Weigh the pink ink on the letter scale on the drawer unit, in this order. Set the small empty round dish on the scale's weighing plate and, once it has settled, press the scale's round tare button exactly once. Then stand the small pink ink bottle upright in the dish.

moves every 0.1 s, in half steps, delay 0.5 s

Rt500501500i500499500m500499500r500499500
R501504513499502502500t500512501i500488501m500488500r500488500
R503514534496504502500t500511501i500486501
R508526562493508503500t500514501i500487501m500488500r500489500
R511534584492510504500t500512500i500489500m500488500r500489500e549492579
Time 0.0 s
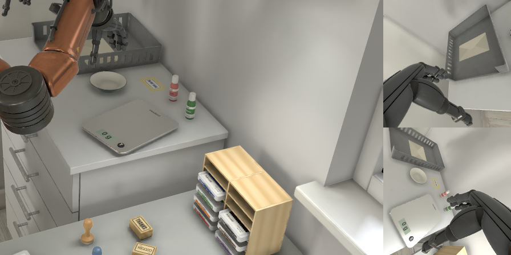C533 R464676587499600500543500590080t513490603i518589604m503590605r489590602e439654494 L394692672500600500458500409080t513510603i518411604m503411605r489410602e353595600

R511540599491512506500t500512500i500489500m500488500r500488500e553498599 Le500500500
R510542603490514507500t500511500i500490500m500488500r500489500e548500605
R511542601490514507500t500511500i500488500m500488500r500488500e539504614
R511540601491512506500t500510500i500494500m500489500r500489500e530506617
R510544603491512506500t500508500i500493500m500495500r500495500e520510613
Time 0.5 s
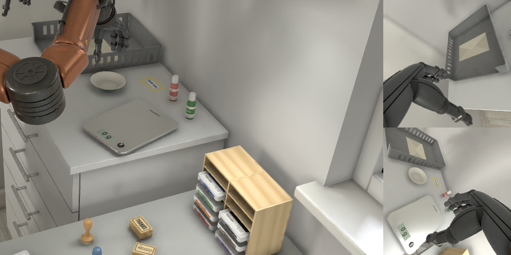C533 R466682598496600496547505588056t513505605i518573606m503575605r490576602e446652505 L394692672500600500458500409080t513510603i518411604m503411605r489410602e353594600

R510544603491514506500t500503500m500496500r500495500e511514616
R511540601491514506500e501514619
R511540601491512506500t500505498i500495498m500496499e491512619
R511546601491512506500t500502500i500499500m500499500e481518624
R513546600491514506500e470516626
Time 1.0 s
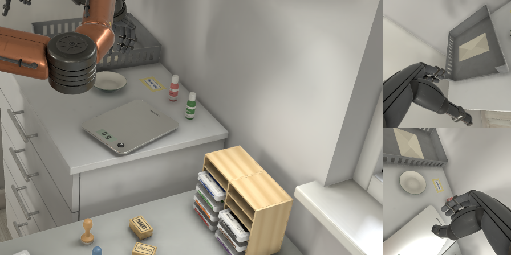C533 R469694626488598487556517581026t513520605i518559606m503558605r490559602e456654535 L394692672500600500458500409080t513510603i518411604m503411605r489410602e353595600

R510552596491514506500e457518626
R508562589491512506500i500501500
R504568574492510504500 L498498499
R502566556496508502500
R501562543499506502500
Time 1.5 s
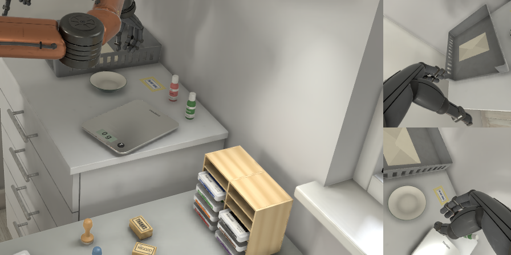C533 R472704650481596480563527572018t513524604i518554605m503555605r490556602e454657562 L394692672500600500458500409080t513510603i518411604m503411605r489410602e353595600

R501554530
R499544519500500500500
R501526506
hold
hold
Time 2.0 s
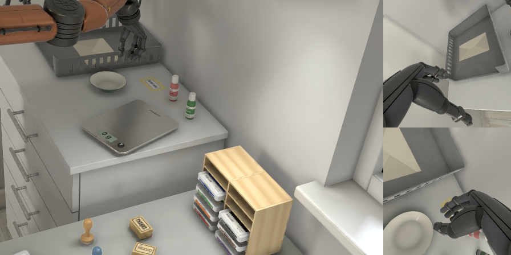C533 R473723671473593476569536563020t512523605i518556605m503556605r490556602e436662597 L394692672500600500458500409080t513510603i518411604m503411605r489410602e353595600

hold
hold
R499500502
R500510497
R496528492
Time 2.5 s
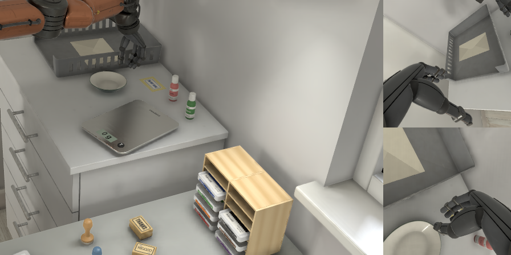C533 R473729673473593476568536563020t512523605i518556605m503556605r490556602e427664605 L394692672500600500458500409080t513510603i518411604m503411605r489410602e353595600

R494542484
R491544481
R487536484
R486526488
R490516490
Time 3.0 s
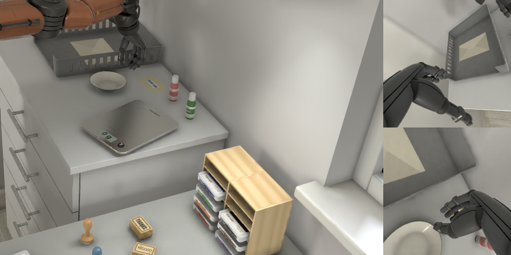C533 R472732673473593476569536563020t512523605i518556605m503556605r490556602e428665604 L394692672500600500458500409080t513510603i518411604m503411605r489410602e353595600

R495510494
hold
hold
Rt500506500i500497501m500495500r500494500
R498506496
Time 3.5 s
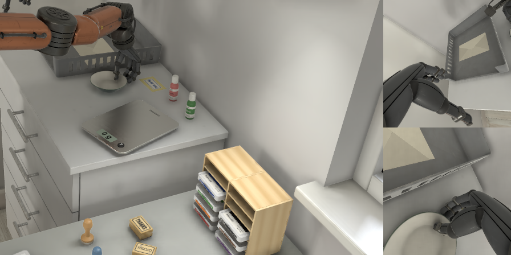C533 R470739669473593476569536563020t512523605i518555605m503556605r490556602e434670596 L394692672500600500458500409080t513510603i518411604m503411605r489410602e353595600

Rt500501500i500496501m500495500r500494500
R500504497i500495500m500495500r500494500
Ri500494500m500495500r500494500
Ri500494500m500495500r500494499
Ri500499500m500495500r500498499
Rt501509498i500497498m500499499r500498499
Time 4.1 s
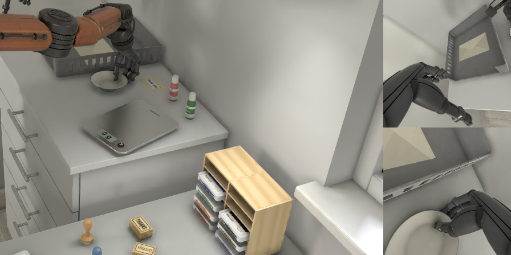C533 R469740669473593476569536563012t512526605i518550605m503551605r489551603e435671595 L394692672500600500458500409080t513510603i518411604m503411605r489410602e353595600

Rt502522493i499491495m500497497r500498499
Rt503531487i499485493m500494496r501497499
Rt504532485i499483492m501493496r501495498
Rt504530486
Rt504528487i501481491
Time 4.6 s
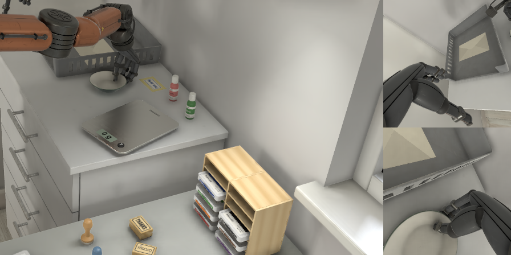C533 R469740669473593476569536563010t512522605i518545606m503545606r489546602e435671595 L394692672500600500458500409080t513510603i518411604m503411605r489410602e353595600

Rr501494497
R500498500
R498482499e510500490
R496462495e521494481
R494436491
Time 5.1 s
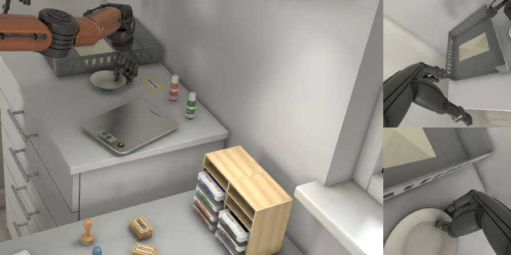C533 R469740669473593475568537563005t513528604i516546605m504545604r489546603e435671595 L394692672500600500458500409080t513510603i518411604m503411605r489410602e353595600

R496418485t502526488r500498499
R506418460
R520430433e550476423
R534460414
R544484406
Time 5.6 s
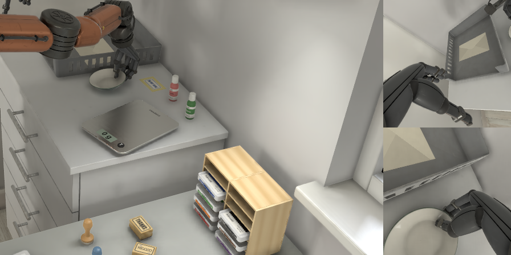C533 R469736668473593475568537563001t513529603i517543605m504542603r490543601e437670593 L394692672500600500458500409080t513510603i518411604m503411605r489410602e353595600

R548498402
R548500402e524502411
R546500400e519502415
R546500400e514500419
R546506405e507502424
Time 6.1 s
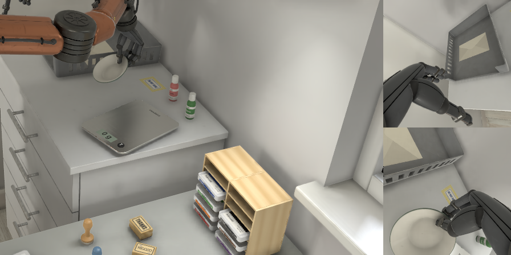C533 R472719655474593476569536563000t513530603i517541604m504542603r490542600e449663576 L394692672500600500458500409080t513510603i518411604m503411605r489410602e353595600

R543512415i499486493m499497500e502504435
R527522441497500500500e499510463
R515528469
R505522489
hold
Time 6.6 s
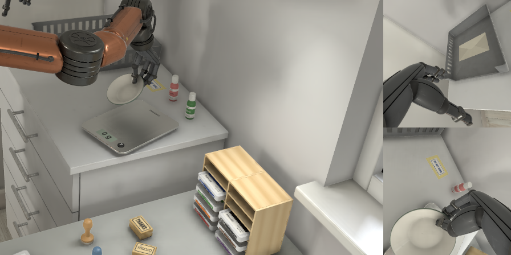C533 R486719626473593476569536563000t513530603i517541604m504542603r490542600e455663547 L394692672499600500458500409080t513510603i518411604m503411605r489410602e353595600

hold
hold
hold
hold
R499496502
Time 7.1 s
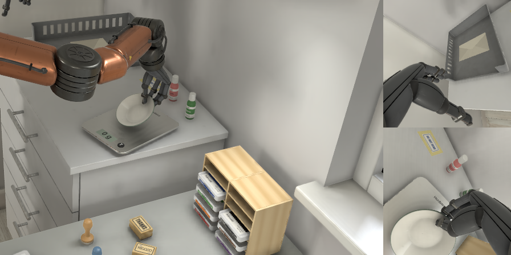C533 R492724615473593475569536563000t513530604i518541604m503542604r490542601e455665541 L394692672500600500458500409080t513510603i518411604m503411605r489410602e353595600

Rt502526487i498487493m501496497r500499500
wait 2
R500512500
R500524500
R502530501
R505530503
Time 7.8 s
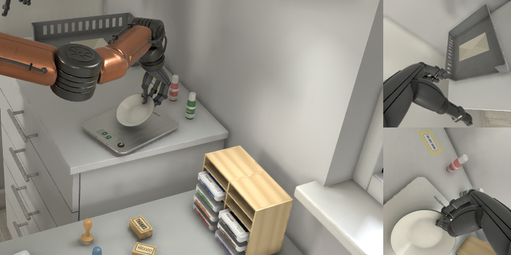C533 R492724615473593475569536563000t513530603i518541604m503542603r489542601e455665542 L394692672500600500458500409080t513510603i518411604m503411605r489410602e353595600

R507530505
R504528505
R504524505t502525488i499484492m500496499r501497499
R503520502
R502514501
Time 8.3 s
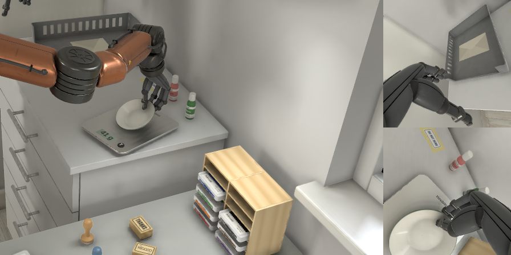C533 R492730616473593475569537563000t512530603i517542604m504543603r489543601e455668543 L394692672500600500458500409080t513510603i518411604m503411605r489410602e353595600

Ri499480490r501494497e496510495
hold
hold
R500506500507500493500t502519493i499484493m500497498r501496498
R500506500512500486500t501507498i500494498m500499499r500499500
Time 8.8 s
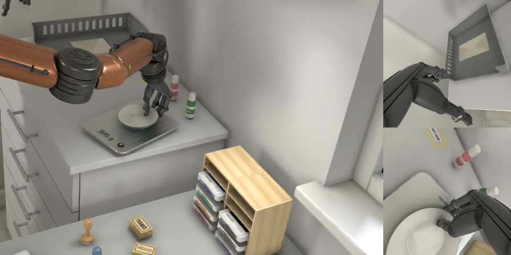C533 R493735617472593475568538563002t512530603i517546605m504544604r489545603e454670546 L394692672500600500458500409080t513510603i518411604m503411605r489410602e353595600

R500504497513500485500t500499500i500501500m500501500r500501500
R501506496513500485500t500497500i499502500m500503500r500503500
R500506497513500485500t500495500i499503499m500504500r500503499
R500506497513500485500t500483501i500516498m500516500r500517499
R498506496513500485500t501474501i499526498m500526499r500522498
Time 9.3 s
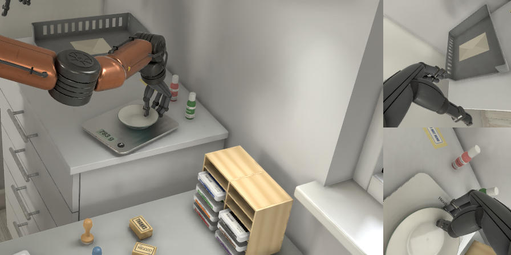C533 R493735617476594478570533564004t512529603i518547606m504544604r489546603e454671544 L394692672500600500458500409080t513510603i518411604m503411605r489410602e353595600

R497504498513498485500t502473500i500522498m500524498r501518499e490520466
R497506498512498486500t502479498i500518498m500512499r501510499
R498504499511500488500t500499500i500511498m500505500r500503500
R500484500509502491500t501508501i500504500m500499501
R498462499507502493500t501513502i500495502m500498501
